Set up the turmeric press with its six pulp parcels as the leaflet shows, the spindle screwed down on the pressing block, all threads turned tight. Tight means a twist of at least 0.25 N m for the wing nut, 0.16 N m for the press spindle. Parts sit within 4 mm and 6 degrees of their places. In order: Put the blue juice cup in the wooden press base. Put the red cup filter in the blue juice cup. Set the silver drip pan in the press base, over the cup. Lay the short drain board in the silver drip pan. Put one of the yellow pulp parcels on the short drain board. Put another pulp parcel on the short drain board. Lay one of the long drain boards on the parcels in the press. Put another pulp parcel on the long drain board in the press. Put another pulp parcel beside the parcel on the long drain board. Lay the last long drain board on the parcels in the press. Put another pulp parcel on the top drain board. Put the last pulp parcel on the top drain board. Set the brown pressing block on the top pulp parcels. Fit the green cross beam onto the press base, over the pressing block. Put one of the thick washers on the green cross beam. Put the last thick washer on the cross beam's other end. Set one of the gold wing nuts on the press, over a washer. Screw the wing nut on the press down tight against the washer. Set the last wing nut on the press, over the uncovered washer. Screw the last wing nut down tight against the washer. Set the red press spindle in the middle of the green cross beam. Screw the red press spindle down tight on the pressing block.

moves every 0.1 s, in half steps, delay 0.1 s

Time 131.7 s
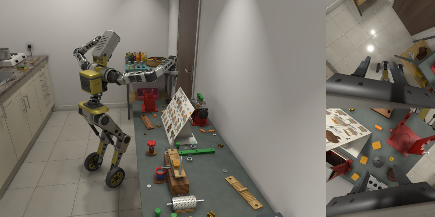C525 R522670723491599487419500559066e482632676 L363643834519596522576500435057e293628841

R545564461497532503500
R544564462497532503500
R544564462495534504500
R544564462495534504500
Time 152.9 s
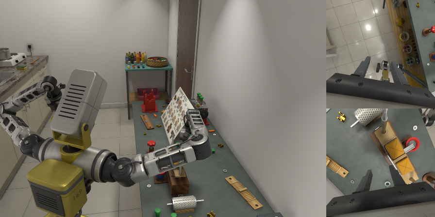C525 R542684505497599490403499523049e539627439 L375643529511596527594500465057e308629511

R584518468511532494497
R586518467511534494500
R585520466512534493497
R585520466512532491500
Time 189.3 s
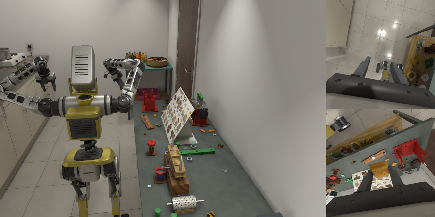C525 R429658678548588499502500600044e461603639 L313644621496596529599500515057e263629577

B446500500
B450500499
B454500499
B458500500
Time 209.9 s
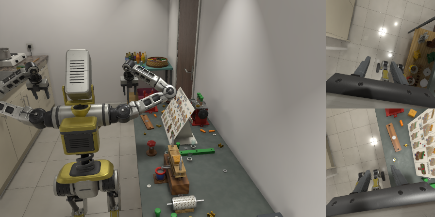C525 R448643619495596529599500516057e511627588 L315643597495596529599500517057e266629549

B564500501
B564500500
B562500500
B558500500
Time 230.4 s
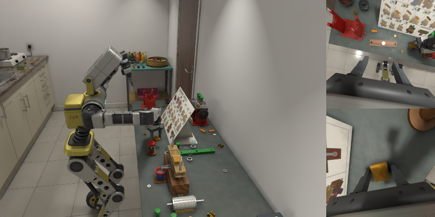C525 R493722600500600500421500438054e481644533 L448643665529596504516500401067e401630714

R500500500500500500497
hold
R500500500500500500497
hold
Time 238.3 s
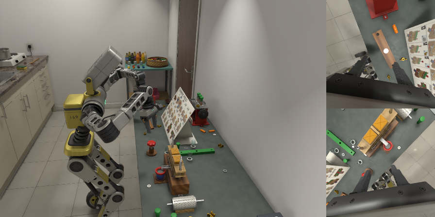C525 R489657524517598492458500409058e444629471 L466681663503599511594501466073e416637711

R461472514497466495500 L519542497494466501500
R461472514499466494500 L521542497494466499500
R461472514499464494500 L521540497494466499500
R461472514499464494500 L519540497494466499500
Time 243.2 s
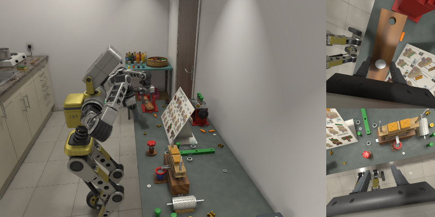C525 R470643531529596505516500401058e437626468 L474675662500600499595500532052e421635709

L500420498
L500444500e504468490
L500466500e499474494
L500484500
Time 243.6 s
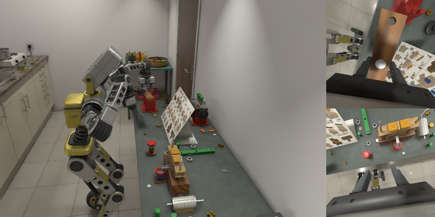C525 R470643531529596505516500401058e437626468 L474661662500600500595500532052e422629707

hold
hold
hold
B500500497
B500500491
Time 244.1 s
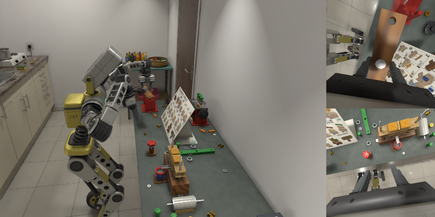C525 R470643531529596505516500401058e437626468 L474659662500600500595500532052e423628707

B500500483
B500500477
R500500498 B500500471
B500500464
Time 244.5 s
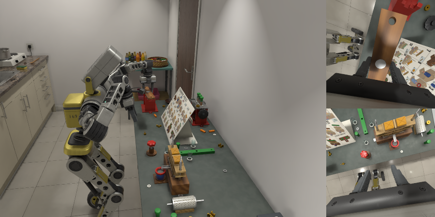C525 R467643528529596503511500401058e431626466 L477659658500600500596500527052e428628705

L502498498 B500500458
B500500453
B500500448
B500500442
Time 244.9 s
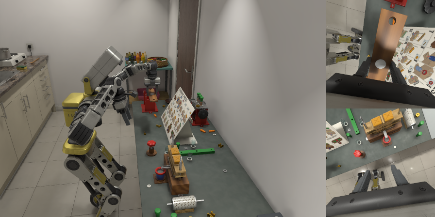C525 R459643518529596499499500400058e416626461 L486659646499600500599501515052e443628699

B500500437
R498500498 L500500498 B500500434
B500500430
B500500426
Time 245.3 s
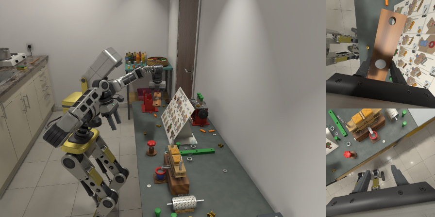C525 R445643505529596494480500402058e391626457 L496659625499600500600501496052e463628685

R500500500 B500500424
R500500500500502500500 B500500422
B500500420
R500500500500500500500 B500500418
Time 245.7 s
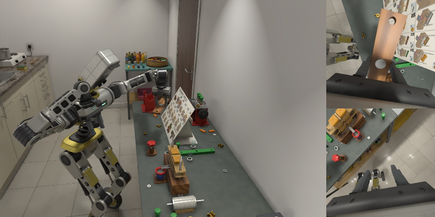C525 R421643492526596486454500411058e353626461 L502659595499600500595501470052e489628658

B500500417
L500498500499500498500 B500500418
B500500418
B500500419
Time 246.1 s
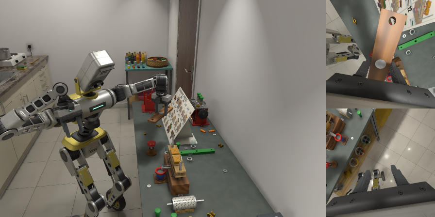C525 R399643486523596481435500424058e330626470 L501659568500600500586500449052e501628637

B500500421
B500500423
B500500425
B500500428
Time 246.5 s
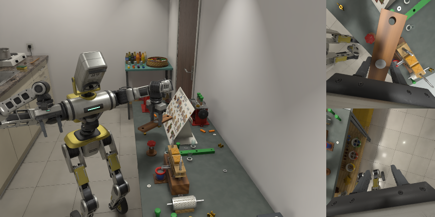C525 R371643486517596475417500444058e297626492 L492659537500600500569500427052e511628600

B500500432
B500500436
L499500502 B500500440
B500500445
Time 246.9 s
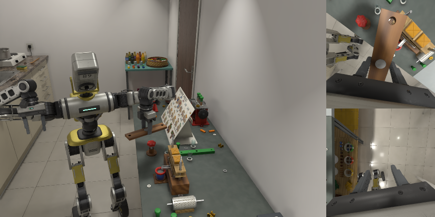C525 R353643491512596473408500461058e284626507 L481659519500600500554500416052e512628580

B500500451
B500500456
L502500501 B500500462
B500500468
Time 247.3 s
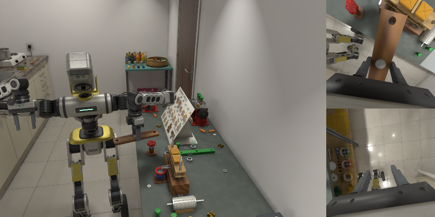C525 R337643498507596471403500477058e271626527 L468659503500600500539500408052e508628557

R502500500 B500500474
B500500481
B500500488
R502500498 L502498502 B500500494
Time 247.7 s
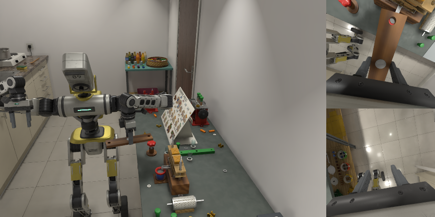C525 R331643501505596471401500484058e268626534 L462659498500600500533500405052e507628550

B504500498
R500500500 B513500500
B525500501
B536500500
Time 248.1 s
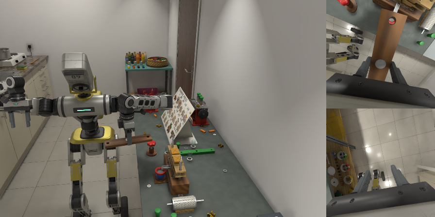C525 R331643498505595471401500485058e268626529 L462659494500600499532499405052e507628544

L501502496 B545500500
B553500500
B559500500
B562500499
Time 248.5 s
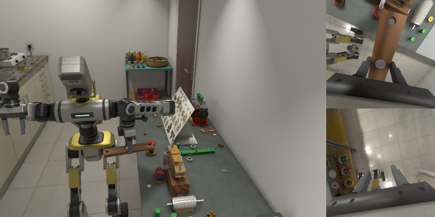C525 R334643481505595471401500485058e271626513 L465659476500600499532500405052e510628528

B563500499
B563500500
B560500500
B554500500
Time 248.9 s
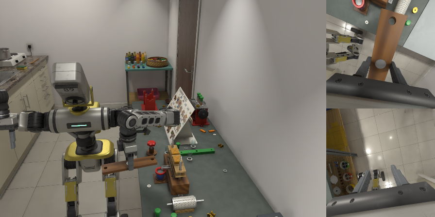C525 R339643449504596471401500485058e276626479 L470659445500600500531500405052e515628493

B547500500
B538500500
B528500500
B517500500
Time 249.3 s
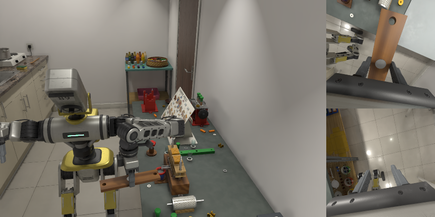C525 R342643429504596471401500485058e279626462 L473659425500600500531500405052e518628476

B506500501
B500500505
B499500514
B500500524
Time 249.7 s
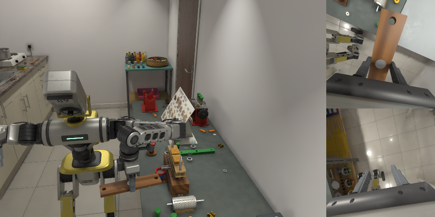C525 R343643427505596471401500484058e280626459 L474659423500600500532500405052e518628475

B500500533
R502500498500498500500 B501500541
L501498502500498500500 B501500549
B500500556
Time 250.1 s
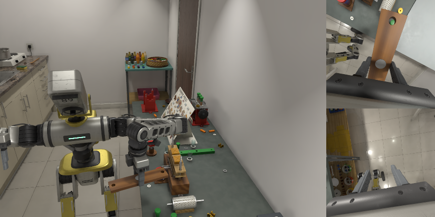C525 R353643421508596472404500472058e288626444 L484659433500600500543500410052e522628492

B500500563
B500500568
L502500501 B500500572
B500500576
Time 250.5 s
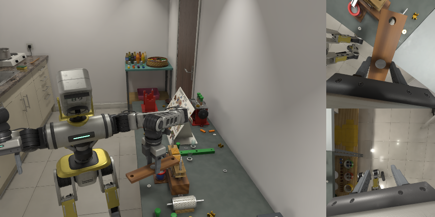C525 R370643415513596474410500456058e300626428 L496659449500600500558500419052e524628511

B500500578
B500500579
B500500579
B500500578
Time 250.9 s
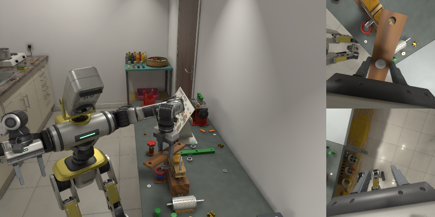C525 R394643411519596478423500436058e322626407 L508659474500600499576500435052e520628542

B500500575
B500500572
B500500568
B500500562
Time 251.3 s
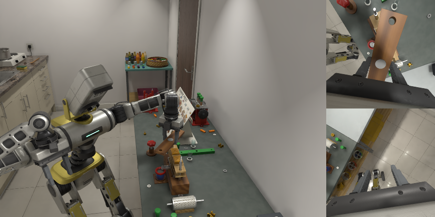C525 R420643413524596483443500418058e355626390 L514659504500600499590500457052e507628575

B500500555
L499498498 B500500548
B500500541
B500500533
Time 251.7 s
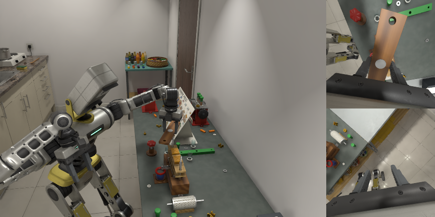C525 R434643418526596487455500410058e370626386 L514659522500600499596500471052e498628588

L499500498 B500500523
R497500499 B500500514
L501500497
hold
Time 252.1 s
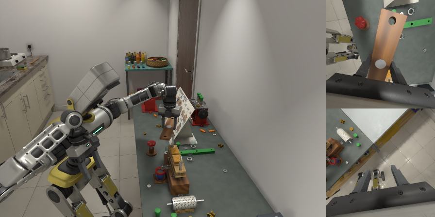C525 R441643421527596489463500407058e380626384 L513659531500600500598500479052e492628596

hold
hold
L499500498
L498498486500494500500e501490493
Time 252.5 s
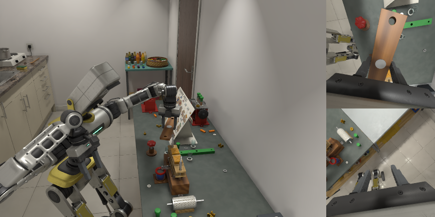C525 R441643421527596489463500407058e380626384 L513659530500600500598500479052e492628595

L499496470500488500500e503476481
L498492453500482500500e511472463
L497492439500476500500e516476450
L497494430500472500500
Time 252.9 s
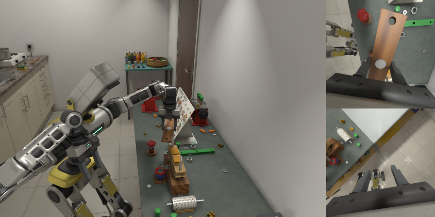C525 R441643421527596489463500407058e380626384 L512658520500600500600500492052e494623588

L497492430500472500500
L497492439500474500500
L497494451497480499500
L497496467497486499500
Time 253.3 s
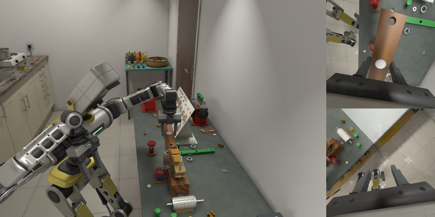C525 R441643421527596489463500407058e380626384 L512657507500600500599500511052e497619576

L498498479500492500500
L500498489500496500500
hold
hold
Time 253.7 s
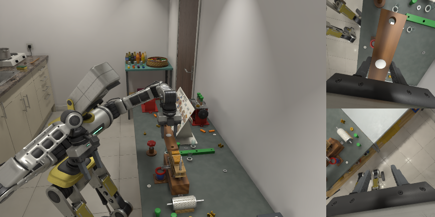C525 R441643421527596489463500407058e380626384 L511656504500600500599500516052e497619573

hold
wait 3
L517512504
L535524507
L544532508501498502500
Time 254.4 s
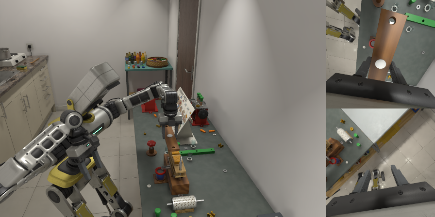C525 R441643421527596489463500407058e380626384 L515659505500600500599500516052e498620573

L544534508
L528532506
L512526502
L502520499
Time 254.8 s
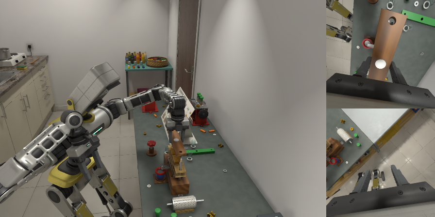C525 R441643421527596489463500407058e380626384 L522666506499600500599501516052e499624573

L500516500
hold
hold
hold
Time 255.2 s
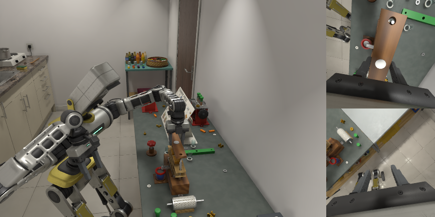C525 R441643421527596489463500407058e380626384 L522668506500600500599500516052e500625574

L500512500
L500526500
L500532500
L500530500
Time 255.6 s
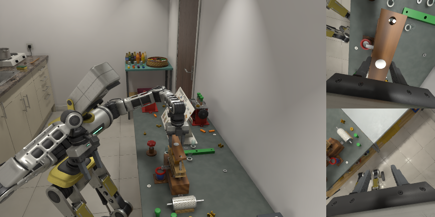C525 R441643421527596489463500407058e380626384 L522672506500600500599500516052e500626574

L500524500
L500514500
L500506500
hold
